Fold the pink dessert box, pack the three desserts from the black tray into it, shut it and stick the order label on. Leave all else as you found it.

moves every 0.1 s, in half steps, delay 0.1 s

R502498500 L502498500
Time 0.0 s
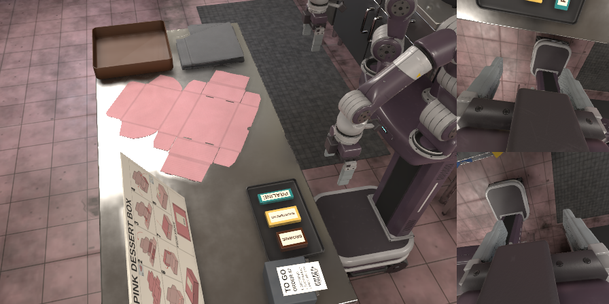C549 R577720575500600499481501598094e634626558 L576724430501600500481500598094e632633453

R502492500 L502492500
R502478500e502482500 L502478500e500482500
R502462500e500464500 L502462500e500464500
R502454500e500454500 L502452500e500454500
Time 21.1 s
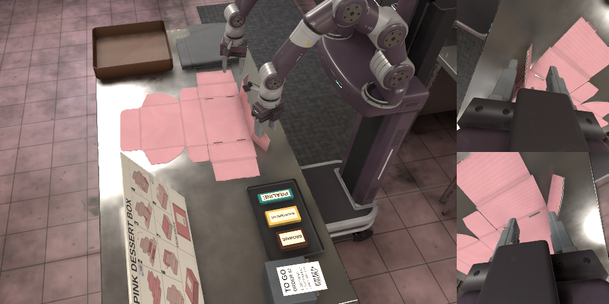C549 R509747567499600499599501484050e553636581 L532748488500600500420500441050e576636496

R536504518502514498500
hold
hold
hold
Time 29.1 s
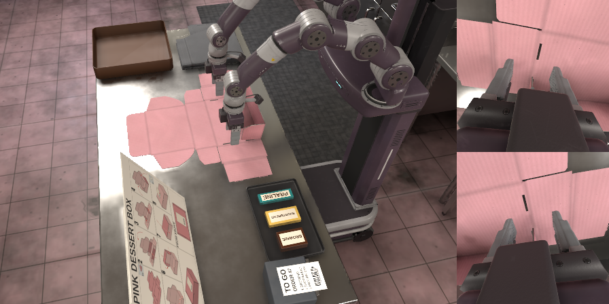C549 R487760554498600498478502597075e537659574 L500760490498600501478498598075e556660495

R422510512491500511500 L434510457505500515500
R439508510493500509500 L447508465503500512500
R463504506 L468504479
R486500503498500504500 L489500493501500506500
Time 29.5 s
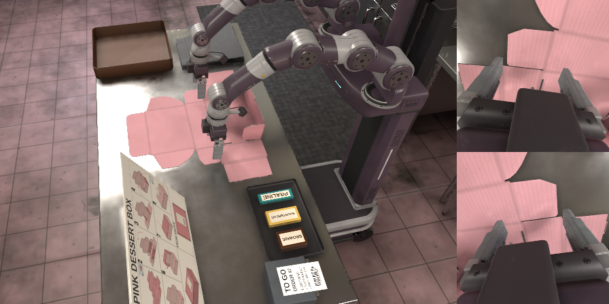C549 R472762556493599492477506597094e533666577 L488762483491599504479494597094e553668491

hold
hold
L502498500
hold
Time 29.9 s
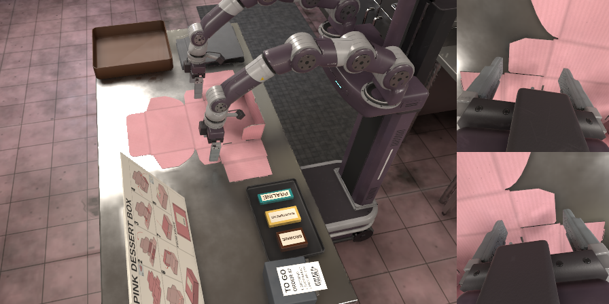C549 R470762556492599491477507597094e532668577 L487762482488599505479493597094e553669490

L500500500
hold
hold
L502498500
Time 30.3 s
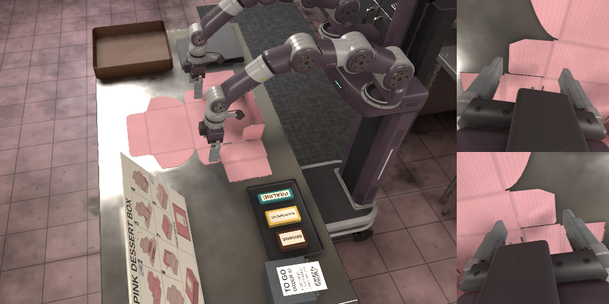C549 R470762556492599491477507597094e532668577 L486763482488599505479493597094e553670490

hold
hold
R502520500 L508518501
R504538500 L512538499498498500500
R504540500 L510540499
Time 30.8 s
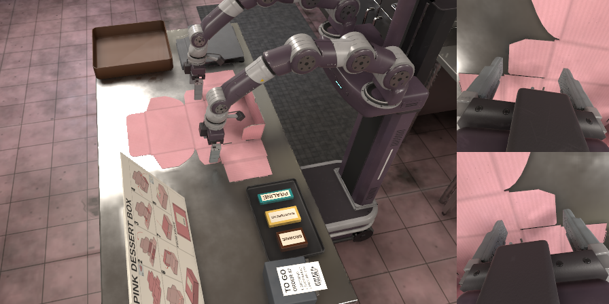C549 R470765556492599491477507597094e532669577 L487765482488599505479493597094e553670490

R502526498500498502500 L506528503
R503514494 L501514508500500500500
R505504490 L501504512
R505504486 L499504514
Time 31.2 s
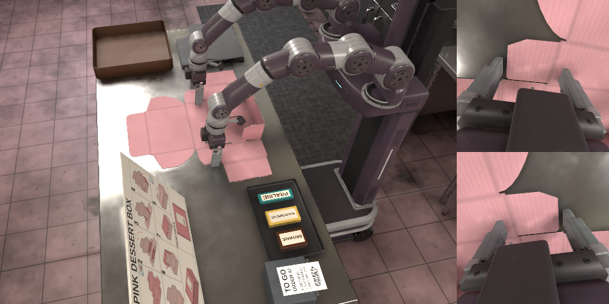C549 R471770555491599492476506597094e531673576 L488770483489599503478494597094e552674491

R503502486 L499502512
R503496490 L499496508
R503488494 L501488506
R505476492 L501476508
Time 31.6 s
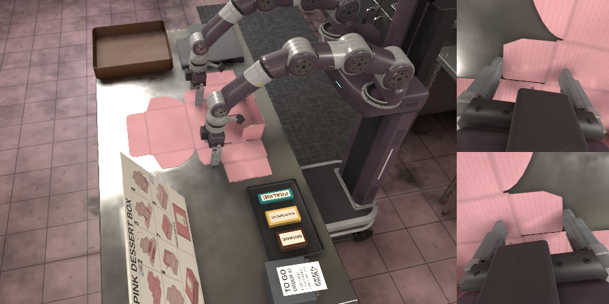C549 R471769554491599492476506597094e531672576 L487770483489599503478495597094e552673492

R507466491 L501466512
R508460485 L500458518
R508458481 L500458522
R509460475 L497460528
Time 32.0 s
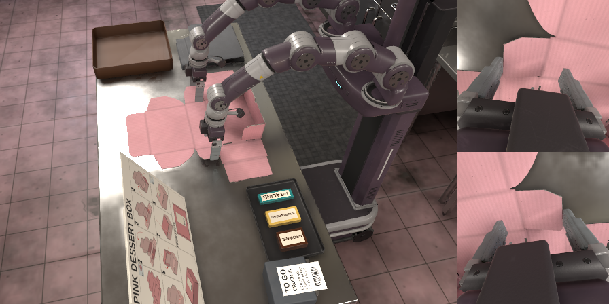C549 R471763553491599492476506597094e533668575 L487763485489599503478495597094e553670492

R509466473 L497468528
R506480479 L498480522
R503496494 L499496506
R496504522 L506504479
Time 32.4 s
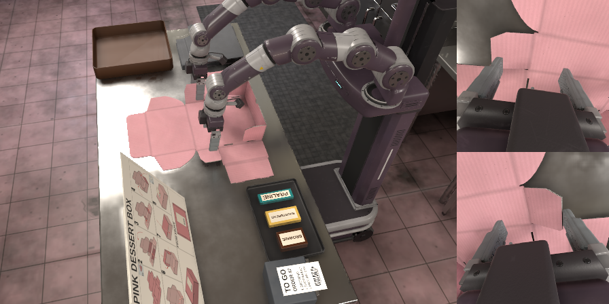C549 R472757548491599491476506597094e535665573 L486758489489599503478494597094e553666495

R494514544 L512514457
R493530546 L512530457
R497544534 L509546469
R498548520 L506548482
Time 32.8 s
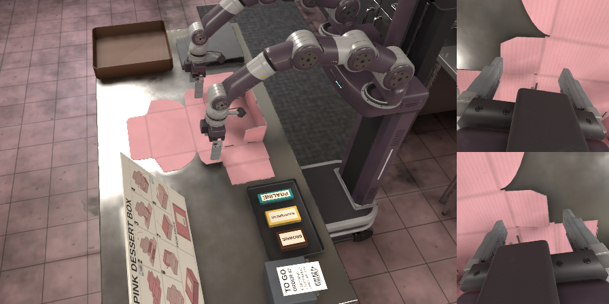C549 R470764557491599491476507597094e532668578 L488764481489599504478493597094e553670490

R499538508 L503538492
R502520502 L502520498
R504506500
hold
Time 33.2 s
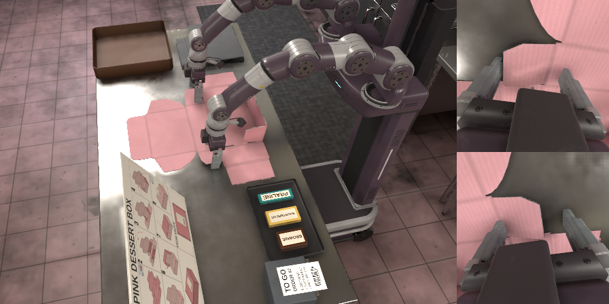C549 R470769558491599491476507597094e531672578 L488770480489599504478493597094e552673489

hold
hold
hold
hold
L504496500
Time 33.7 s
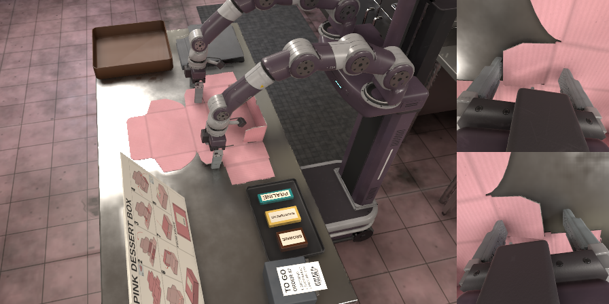C549 R470769558491599491476507597094e531672578 L488770480489599504478493597094e552673489

hold
hold
hold
R507492473 L504498502500498500500
R511488449500498500500 L506496503
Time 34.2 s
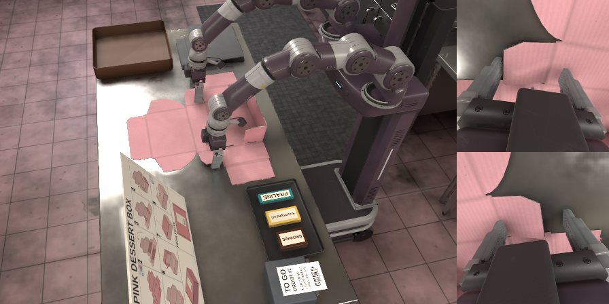C549 R470769558491599491476507597094e531672578 L488770480489599504478493597094e552673489

R511486455 L505494507
R508486477500500500492 L503488510502500500492
R505478494 L500478516
R504470496498500500472 L500468522500500500478
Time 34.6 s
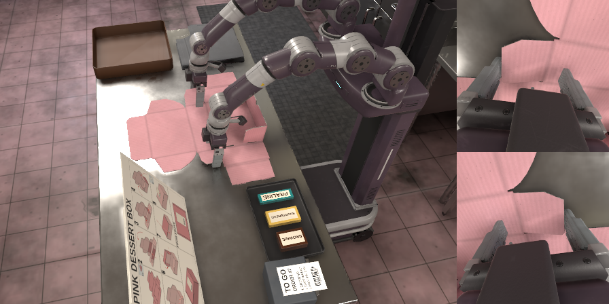C549 R471766550491599491476506597087e533670574 L489768480488599504477493597087e553670490

R504468496 L497464526
R502474498500500498480 L498470524502500498479
R500472498 L496468520502500500500
R503478494500500500484 L498478524500500500484
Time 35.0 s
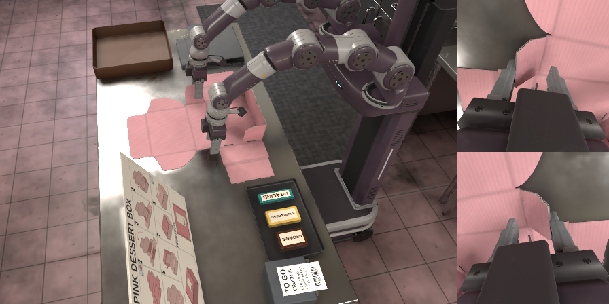C549 R472760550492599491476506597046e534666574 L488760485489599504477493597046e554666493

R503480492 L495478528
R505486488 L497486532
R509492475496500500500 L494492538504502500500
R512498463494498497500 L492498541506502501500
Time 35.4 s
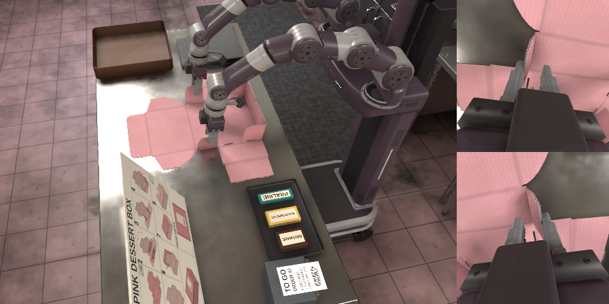C549 R472757547491599491476507597030e535665572 L486757491488599504477493597030e554665496

R512506457492498497500 L492504543510500503500
R512512457488498497500 L492512543512500503500
R512520461486498499500 L494520540512502503500
R509526467486498499500 L494524536514502503500
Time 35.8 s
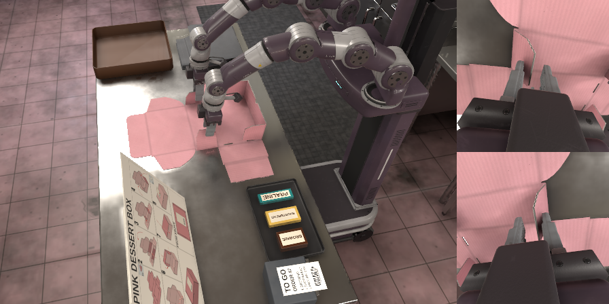C549 R475758538494599484475514596030e535668570 L484759500487599511478486596030e552668499

R509530475488500497500 L495528528514502503500
R506530481488500497500 L498530520512502503500
R505524486490498499500 L501526514508500503500
R505518494494500499500 L501518508506500503500
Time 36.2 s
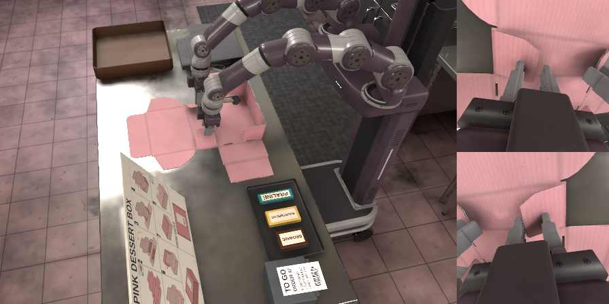C549 R476765533496597476475522594031e534672569 L483765505485597519479478595030e551673499

R504510498
R502502500498500500500 L502500500
hold
hold
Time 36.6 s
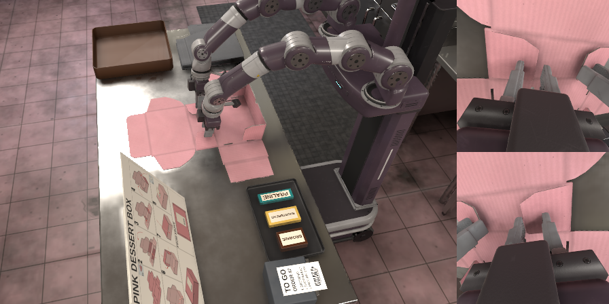C549 R476767532496597474475524594030e533674569 L483767506485597521479476595030e551673498

hold
hold
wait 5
R502496502 L502496500
R501482508506500503500 L503482494496500500500
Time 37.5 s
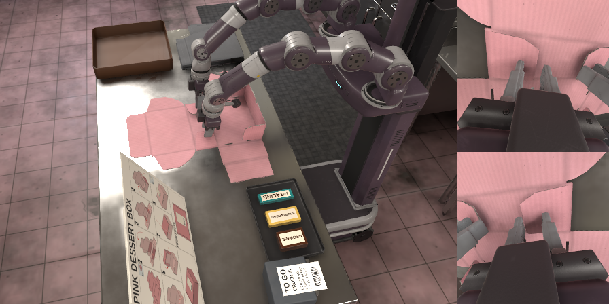C549 R476766532496597474475524594030e533673569 L483767506485597521479476595030e551673498

R498468516510500503500 L505468486490498497500
R495458528514502503500 L509458475486498497500
R494460540516502504500 L514460463484498496500
R491468549518502504500 L515468451482498496500
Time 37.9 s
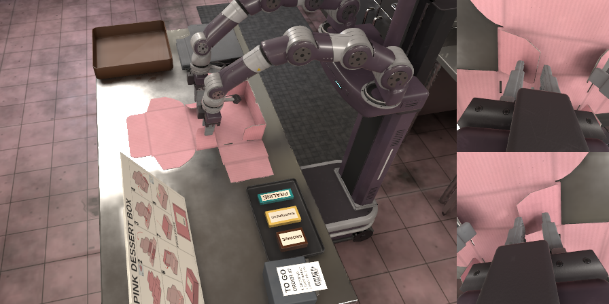C549 R475759538493598483475515596030e535667570 L484760501486598513478485596030e553667498

R491480551516502504510 L513482449484498496510
R494492542512502503500 L510492459490500497500
R497498528506500501500 L509498473494500499500
R499500514 L507500487
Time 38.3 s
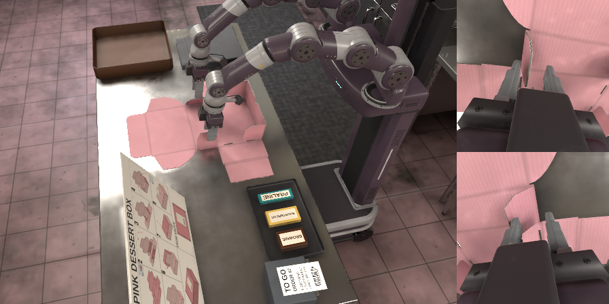C549 R473757546491599490476507597040e535665572 L486757492488599505477492597040e553665497

hold
L502498498
hold
hold
hold
